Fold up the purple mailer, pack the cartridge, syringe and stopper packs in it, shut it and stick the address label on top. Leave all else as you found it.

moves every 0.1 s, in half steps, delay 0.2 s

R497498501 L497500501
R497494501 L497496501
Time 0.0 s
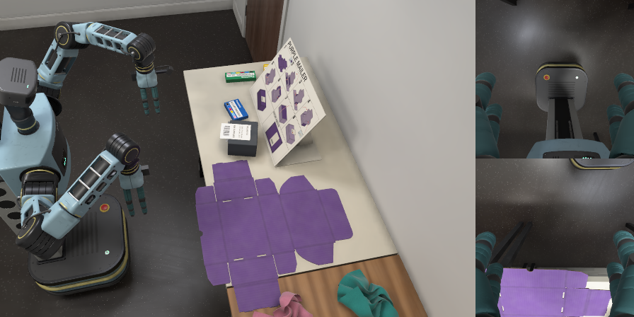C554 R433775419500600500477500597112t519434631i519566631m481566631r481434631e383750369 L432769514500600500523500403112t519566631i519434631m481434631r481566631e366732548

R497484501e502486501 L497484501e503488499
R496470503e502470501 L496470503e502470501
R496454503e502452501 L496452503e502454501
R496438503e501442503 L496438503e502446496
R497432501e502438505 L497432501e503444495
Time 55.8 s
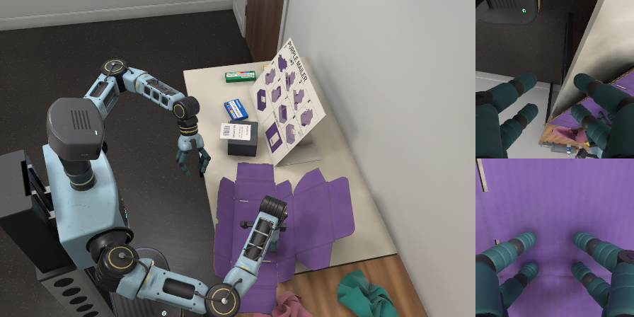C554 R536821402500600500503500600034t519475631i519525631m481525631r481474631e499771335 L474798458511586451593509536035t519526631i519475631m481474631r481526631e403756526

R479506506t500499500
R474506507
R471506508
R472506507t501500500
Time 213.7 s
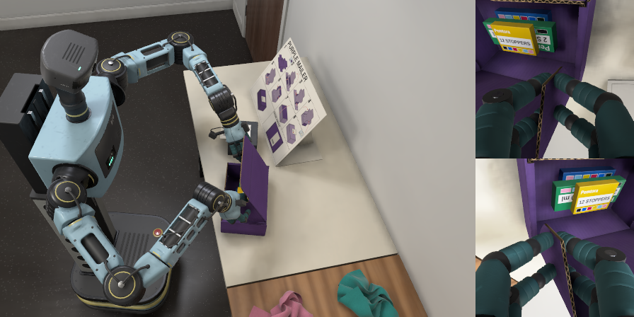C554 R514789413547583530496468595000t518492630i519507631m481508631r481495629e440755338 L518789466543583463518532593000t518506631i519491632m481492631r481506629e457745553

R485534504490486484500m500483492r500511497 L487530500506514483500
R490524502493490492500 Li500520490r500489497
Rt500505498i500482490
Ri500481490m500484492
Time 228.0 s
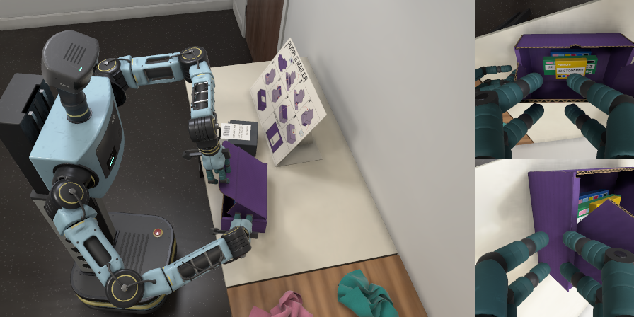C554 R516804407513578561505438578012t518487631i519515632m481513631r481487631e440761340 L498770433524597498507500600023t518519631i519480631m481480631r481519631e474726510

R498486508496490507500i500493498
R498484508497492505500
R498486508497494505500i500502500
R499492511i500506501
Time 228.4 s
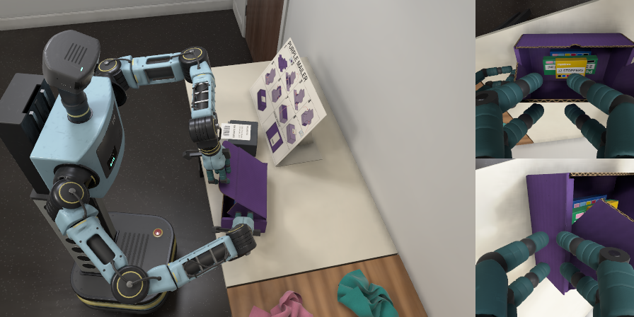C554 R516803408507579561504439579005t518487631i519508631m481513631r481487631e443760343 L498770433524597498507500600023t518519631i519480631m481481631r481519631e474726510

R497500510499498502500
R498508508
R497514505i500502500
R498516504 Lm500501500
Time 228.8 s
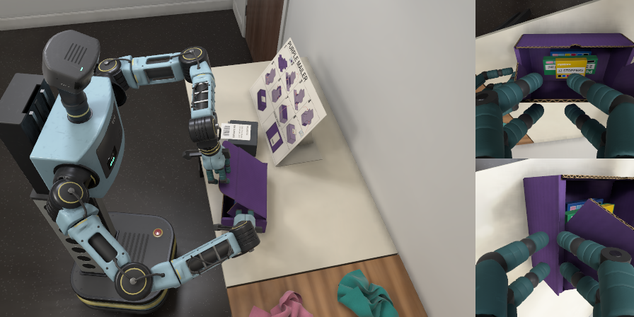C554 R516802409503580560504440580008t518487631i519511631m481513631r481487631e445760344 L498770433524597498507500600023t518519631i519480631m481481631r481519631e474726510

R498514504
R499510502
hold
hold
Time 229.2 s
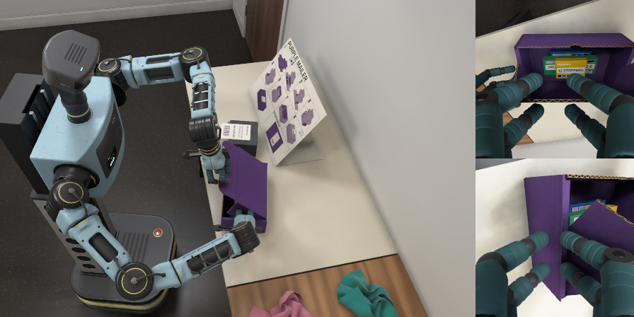C554 R517804409503580560503440580010t518487631i519513631m481513631r481487631e445761345 L498770433524597498507500600023t518519631i519480631m481481631r481519631e474726510

hold
R498508504
R498514504
R498518504m500498500
R498522504i500498500
R498524504
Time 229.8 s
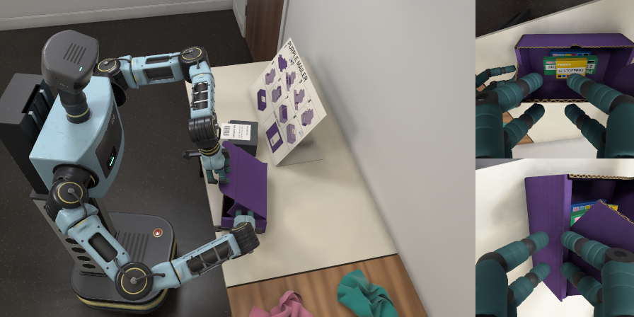C554 R517804409503579561503439579011t518487631i519514631m481514631r481487631e445761345 L498770433524597498507500600023t518519631i519480631m481481631r481519631e474726510

R498524504m500496499 Lm500499500
R498526504i500495500m500495499
R498526504m500494499
R497526505i500494500m500493499
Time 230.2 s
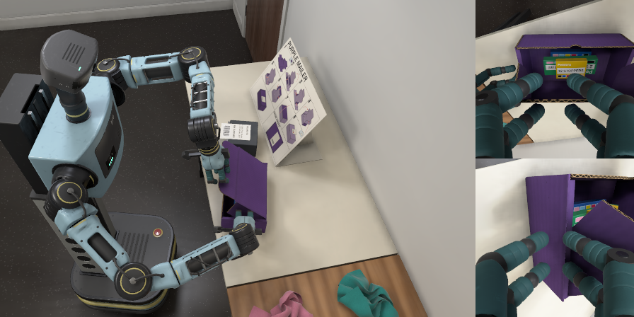C554 R517805409504579561503438579013t518487631i519516631m481516632r481487631e445761345 L497770433524597498507500600023t518519631i519480631m481481631r481519631e474726510

Ri500493500m500492499
Ri500492500
Ri500491499m500491498
Ri500491499m500490498
Ri500490499m500490498
R497528505i500490499m500490498 L499502502
R497530505i500490499m500489498 L491514505
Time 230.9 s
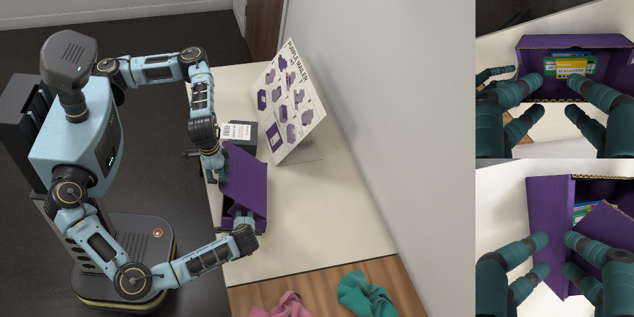C554 R517805409503578562503438578013t518487631i519516632m481516632r481487631e445762345 L497770433524597498507500600023t518519631i519480631m481481631r481519631e474726510

Ri500489498 L480528508
L467548513500498500500
Rm500488497 L457564515
Ri500488497 L453576515500496500500
L455582514501498498500
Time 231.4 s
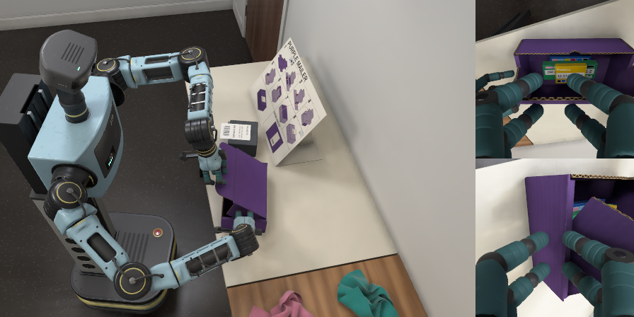C554 R516805409504578562503438578012t518487631i519515632m481515632r481487631e445762345 L495774434525597498507500600023t518519631i519480631m481480631r481519631e474728511

Ri500488497m500488496 L463588511500498496500
Ri500487497m500488496 L471592506501500494500m500501500
Rm500488496 L478592505500500491500e502528496
Rm500488496 L483588503500500491500e502528492
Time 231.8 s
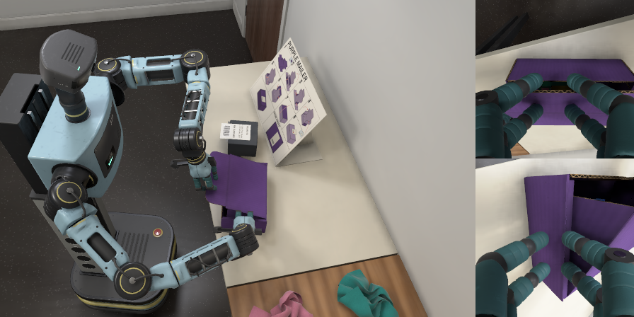C554 R516805409504578562503438578012t518487631i519515632m481514632r481487631e445762345 L487786436526596498505500600023t518519631i519480631m481480631r481519631e475733513

Rm500488496 L493582501501500489500m500501500
Ri500487497 L502574501499500488500
Rm500488496 L513564500499500488500m500501500
Rm500487496 L524554501499500488500
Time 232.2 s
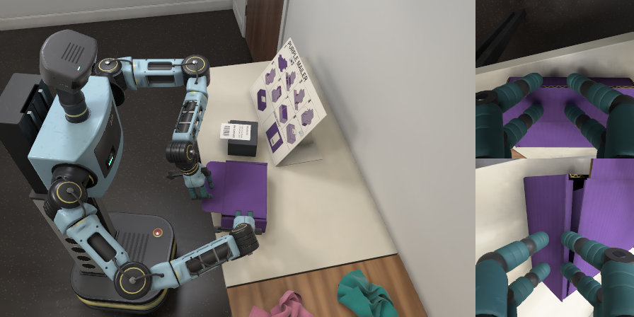C554 R517805409504578562503438578011t518487631i519514631m481514631r481487631e445762345 L484801437532595499505500600023t518519631i519480631m481480631r481519631e475738512

L527544500500500491500r500501500
L527534500499500493500
L521522502500500496500
Lm500500501
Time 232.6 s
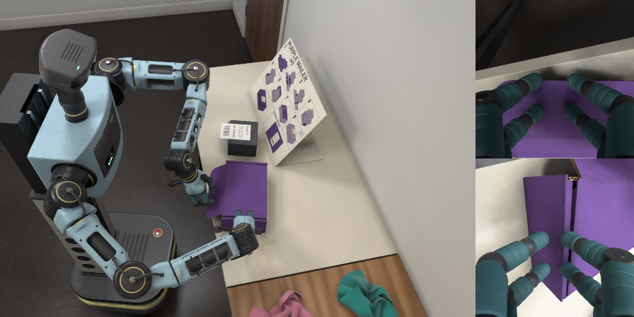C554 R516805410504578562503438578011t518487631i519514631m481513631r481487631e445761345 L486809436539592498505500600023t518519631i519480631m481481631r481519631e475742511

Ri500487497 L513514502r500500501
L508512502501500498500
L496506503501498489500r500501502
Ri500487496 L483496503501498476500m500499502
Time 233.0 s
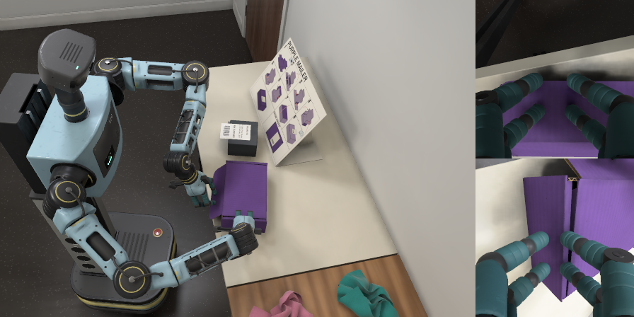C554 R516804410504578562503438578010t518487631i519513631m481513631r481487631e445762346 L487810436542591498505500600023t518519631i519480631m481482630r481519630e475743511

L476484504499500466500
L479472503497500461500
L488472501498500463500
L498478499499500470500
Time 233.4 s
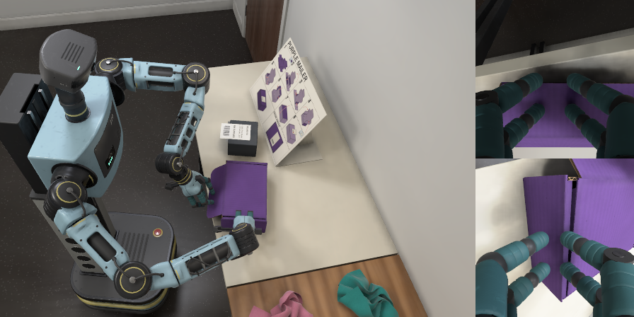C554 R516804410504578562503438578010t518487631i519513631m481513631r481487631e445762345 L485810437552585498505500600023t518519631i519480631m481482632r481519632e475742509

L510486498500500482500m500500499r500499499
L519488498e501488494
L525484499501498489500e502484496
L525478499499500484500e499482493
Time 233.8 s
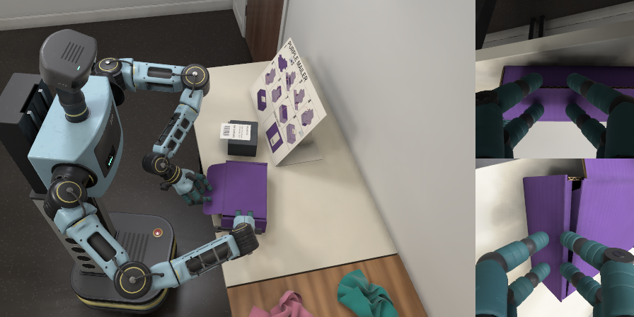C554 R516804410504578562503438578010t518487631i519513631m481513631r481487631e445761345 L484805437567574496505500600023t518519631i519480631m481481632r481519632e475740505

L527472500499500475500e500480491
L527468500497500470500
L531464500499500466500t500500501i500501501
L534466499499500466500
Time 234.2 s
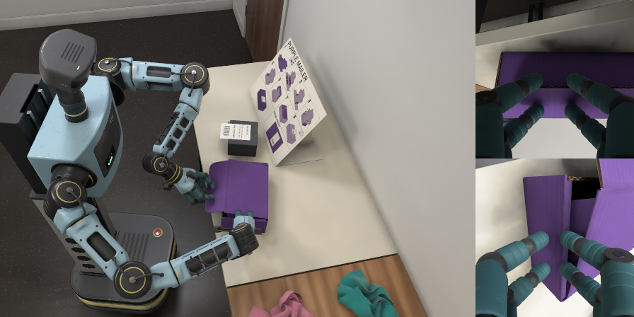C554 R516804410504578562503438578010t518487631i519513631m481513631r481487631e445762345 L487802436572569496505500600023t519519631i519481631m481481631r481519631e475738505

L538468499499500466500
L543472499498498468500r500501500
L546476498499498466500
L550482498498498463500
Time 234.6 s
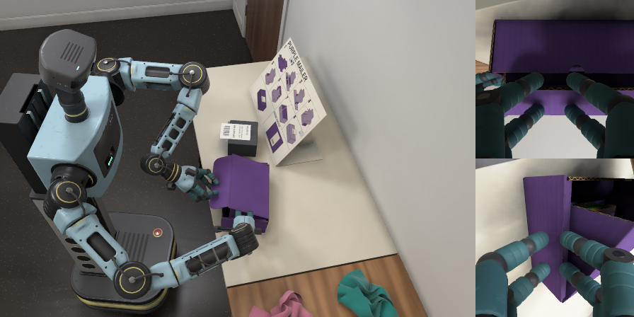C554 R516804410504578562503438578010t518487631i519513631m481513631r481487631e445762345 L491795436584554495506500600022t519519631i519481631m481481631r481519631e475735502

L550496498497500461500r500501501
L547510499499500462500i500499500
Ri500488497m500489496 L540518500499500470500e496512471
L533518501500500482500t499499499
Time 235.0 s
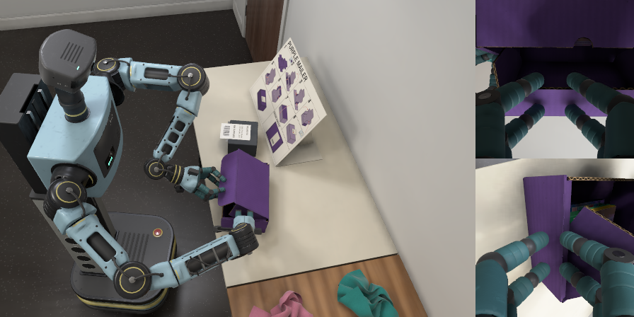C554 R516804410504578562503438578010t518487631i519513631m481513631r481487631e445762345 L497791436593536495505500600022t519519632i519482632m481481631r481519631e474734499

L524514501i500499499m500499501
hold
Lm500498501
Rm500489497
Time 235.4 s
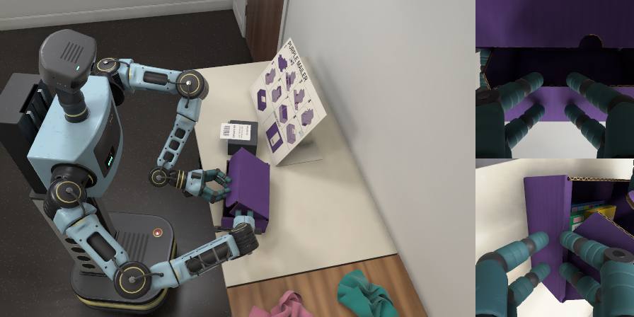C554 R516804410504578562503438578010t518487631i519513631m481513631r481487631e445762345 L502793436597522495505500600022t519519631i519481632m481482631r481519631e474736495

Lm500498501
L507504499r500502501
L506500496489502508500t500514500i500487500m500484501r500516501
Rm500489497 L504494491470504521500t500519500i500483500m500479501r500520500
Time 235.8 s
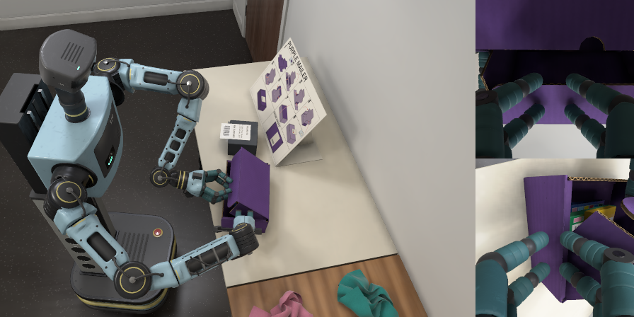C554 R516804410504578562503438578010t518487631i519513631m481513631r481487631e445762345 L502793436597522495505500600022t518519631i519480631m481482631r481518631e474736495

L503486486450504534500t500519499i500481499m500478499r500522499
L503478484436498544500t500506500i500486499m500492499r500518499
L507474486428490547500t500499500i500490499m500501499r500513499e504506578
L512472488426482546500t500496501i500501501m500505500
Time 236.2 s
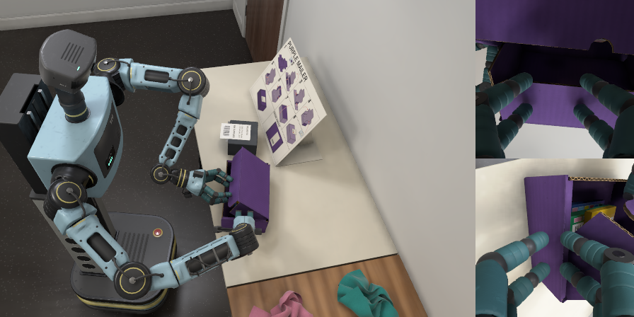C554 R516804409504578562503438578010t518487631i519513631m481513631r481487631e445762345 L502792434595529491506513599051t518535631i519468631m481465632r481532631e474736500

L515472492425474539500i500505501r500504500
Ri500487496 L518476495428468529500i500507501r500501500
L519478498427464522500r500498501
L521480503429462519500m500501500r500495501e496536527
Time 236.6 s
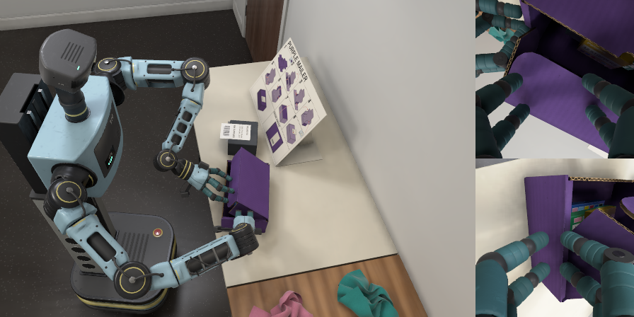C554 R516804410504578562503438578010t518487631i519513631m481513631r481487631e445761345 L502788432587547483490550586056t518534631i519462631m481465631r481543630e475738511

L522480506428462516500r500493501
Rm500490497 L521482512429460514500r500492501
L520484514429460514500r500491501
L519488516430460515500r500491501
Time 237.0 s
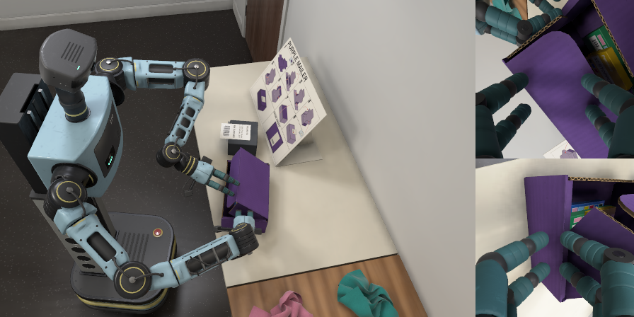C554 R516804410504578562503438578010t518487631i519513631m481513631r481487631e445761345 L505784432585550482467577555051t518533631i519467631m481466631r481541631e474744516

L522494513443464526500r500492500e492530521
L531504510468470542500r500493500
L537512502491478560500r500494500
L537518498505484572500
